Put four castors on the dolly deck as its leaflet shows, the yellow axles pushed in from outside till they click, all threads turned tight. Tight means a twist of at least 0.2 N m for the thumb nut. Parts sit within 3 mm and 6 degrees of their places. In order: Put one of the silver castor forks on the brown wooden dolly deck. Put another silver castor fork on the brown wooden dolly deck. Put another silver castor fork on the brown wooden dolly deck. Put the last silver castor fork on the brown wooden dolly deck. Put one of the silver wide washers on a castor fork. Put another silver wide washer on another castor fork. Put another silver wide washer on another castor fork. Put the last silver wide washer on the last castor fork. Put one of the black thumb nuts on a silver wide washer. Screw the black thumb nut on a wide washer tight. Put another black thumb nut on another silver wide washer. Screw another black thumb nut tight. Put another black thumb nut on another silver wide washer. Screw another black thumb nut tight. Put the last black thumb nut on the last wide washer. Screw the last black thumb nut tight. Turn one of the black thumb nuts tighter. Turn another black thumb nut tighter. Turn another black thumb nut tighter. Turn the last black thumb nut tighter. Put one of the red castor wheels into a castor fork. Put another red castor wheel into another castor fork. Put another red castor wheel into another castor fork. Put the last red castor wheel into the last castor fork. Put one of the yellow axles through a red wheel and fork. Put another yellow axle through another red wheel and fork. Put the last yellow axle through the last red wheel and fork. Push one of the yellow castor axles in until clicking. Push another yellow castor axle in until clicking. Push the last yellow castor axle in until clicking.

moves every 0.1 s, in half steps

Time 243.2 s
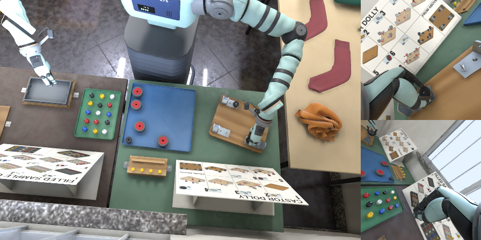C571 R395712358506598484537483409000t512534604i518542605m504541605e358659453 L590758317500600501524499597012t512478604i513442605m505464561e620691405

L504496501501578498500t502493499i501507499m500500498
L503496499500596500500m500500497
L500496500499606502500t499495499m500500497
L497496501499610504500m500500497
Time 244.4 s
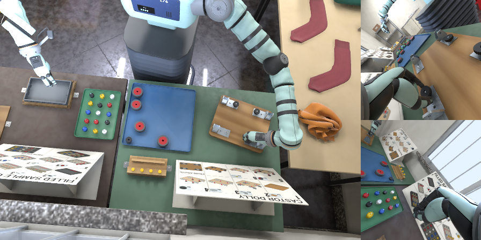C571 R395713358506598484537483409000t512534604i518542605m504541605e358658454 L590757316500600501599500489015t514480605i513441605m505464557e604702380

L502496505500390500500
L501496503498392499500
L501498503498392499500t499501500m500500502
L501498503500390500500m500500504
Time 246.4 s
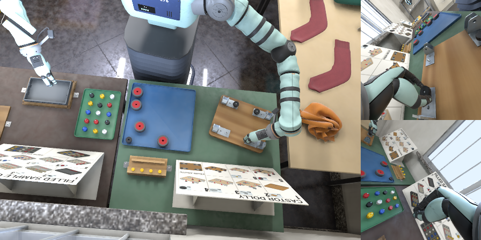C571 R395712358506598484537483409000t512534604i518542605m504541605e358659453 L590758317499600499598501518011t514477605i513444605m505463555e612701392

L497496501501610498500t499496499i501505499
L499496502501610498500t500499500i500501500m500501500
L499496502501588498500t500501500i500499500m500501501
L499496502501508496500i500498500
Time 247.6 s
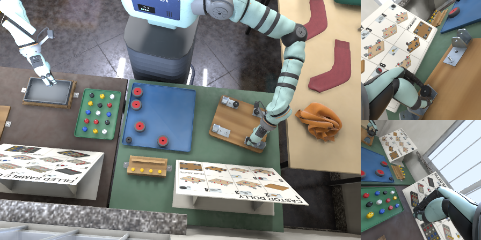C571 R395712358506598484537483409000t512534604i518542605m504541605e358659454 L591757317501600502545498589014t513479605i513441605m506464560e619691403

L494498504497414501500i500504500e506492513
L495496502497456501500t499495499i500504499m500499501e498538516
L500496500497526501500t500492498i501507498m500500498
L504498501500576500500t501492498i501506498m500500497e494516493
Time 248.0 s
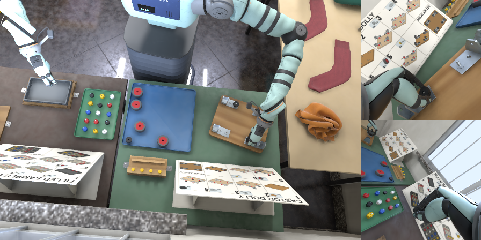C571 R395712358506598484537483409000t512534604i518542605m504541605e358659453 L590758317500600501537499593011t513477605i513443605m506464561e620691405

L504496500498596499500t501492498i501507498
L500496500497606501500m500500497
L497496501499610502500
L497496501500610500500t498493499m500500497
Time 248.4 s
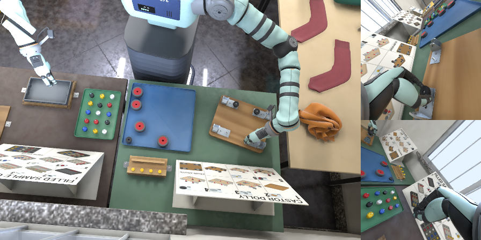C571 R395712358506598484537483409000t512534604i518542605m504541605e358659453 L590758317500600500592500538011t515476604i513443605m506464558e614701397

L497496501500610500500
L497496501500610500500t499495499i501505499
L497496501501610498500t500498499i500501500m500500501
L497494501501588498500t501500500i500499500
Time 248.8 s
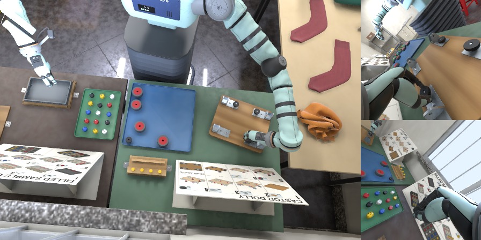C571 R395712358506598484537483409000t512534604i518542605m504541605e358659454 L590758317499600499591501460012t515478605i513443605m506464557e601703377

L497494501503508497500t500501500i500498500
L499496504503430497500t499502500i500498500
L502496505501398498500
L502496505500392500500i500499500
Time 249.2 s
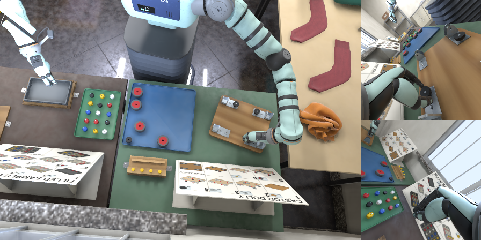C571 R395712358506598484537483409000t512534604i518542605m504541605e358658454 L590757317500600501600499508015t514480605i513441605m506464557e607703384

L501496503498392499500i500501500
L500498500498390499500t500501500i500501500m500500502
L500498500500390500500t499502500i500499500m500500503
L501496503498392499500t499497500i500502500m500500505
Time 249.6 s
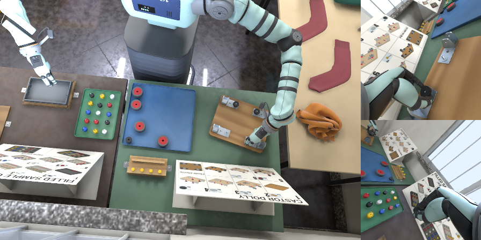C571 R395713358506598484537483409000t512534604i518542605m504541605e358659454 L590758317502600502560497580016t514481605i513441605m506464560e617697401

L498496506497402501500t499496499m500500503
L493498506497412503500t500492498i501506499m500499500e506496517
L497496501497462501500t500499500i500501500m500499501e500516511
L502496501498532499500t500496499i500504499m499500500
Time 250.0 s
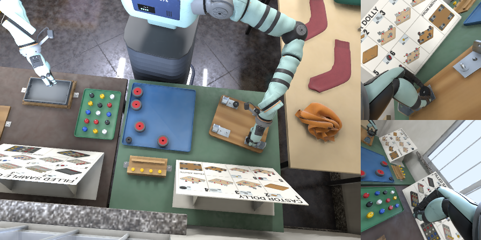C571 R395712358506598484537483409000t512534604i518542605m504541605e358659453 L590757317500600501524499597013t513478604i513442605m506463562e620691405

L502498501500578500500t501494499i501506499m500500497
L503496499500598500500i501506499m500500497
L500496500497606501500i501506499m500500497
L497496501499610504500t498494499m500500497
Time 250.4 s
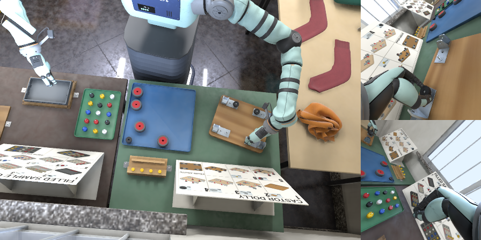C571 R395712358506598484537483409000t512534604i518542605m504541605e358659453 L590758317501600500583499556011t514476604i513443605m505463559e617697400

L497496501499612502500
L497496501500612500500m500500497
L497496501500610500500t499496499i500504499m500500499
L497496501500610500500t500499500i500501500m500500501
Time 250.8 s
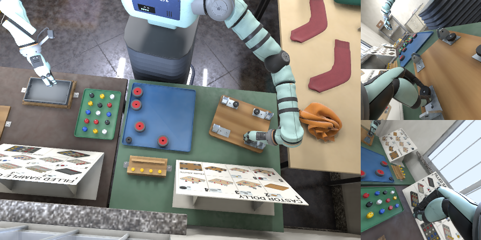C571 R395712358506598484537483409000t512534604i518542605m504541605e358659453 L590758317499600500597501476011t514477605i513443605m505463556e605702381

L497494501501584498500t500501500i500499500
L497494501501500498500t500502500i500498500
L499496504501424498500t500502500
L502496505501398498500
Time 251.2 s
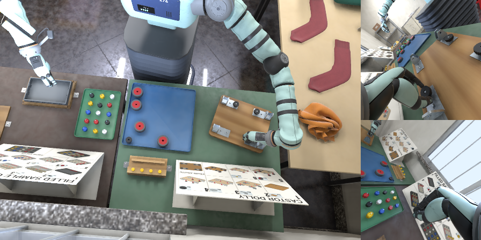C571 R395713358506598484537483409000t512534604i518542605m504541605e358658454 L590757317501600500599499490015t514480605i513441605m505463557e604702380

L502496505500392500500
L501498503499390502500
L500498500497392501500t499502500m500500502
L500496500498392499500m500500504
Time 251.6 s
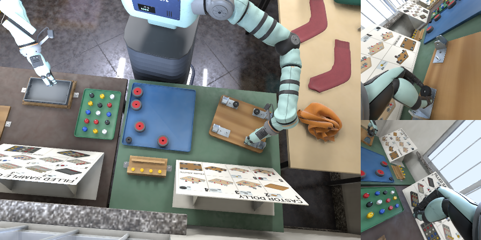C571 R395712358506598484537483409000t512534604i518542605m504541605e358659454 L590758317501600501574498567016t514480605i513440605m505463558e616699399

L499496504498394499500t499497500i500504500m500500505
L496498505497404501500t499495499i500503499m500500503
L494498504497416503500t500498500i500501500m500500502e505498515
L497496503497464501500t500498500i500502500e499538519
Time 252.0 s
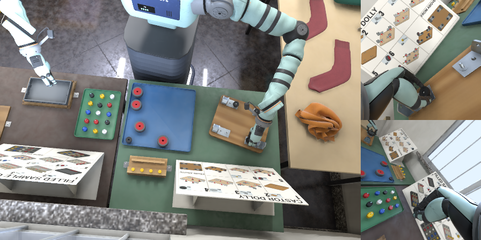C571 R395713358506598484537483409000t512534604i518542605m504541605e358659453 L590758317500600501518499598013t512478605i513442605m505464562e620689404

L502496501498534499500t501494499i501506499m500500499e498522506
L504498501500578500500t501493498i501507498m500500497
L504496500500596500500t500493498i501507498
L500496500499606502500m500500497
